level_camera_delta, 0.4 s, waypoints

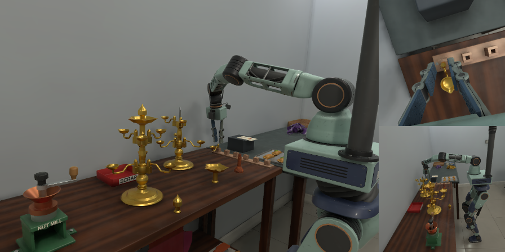R 170 330 1453, 13 98 15, 73 0 -68, 27. Base. Camera 413, 1 18 98, 100 -3 0

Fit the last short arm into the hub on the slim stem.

R500525499500499500500 B500499500
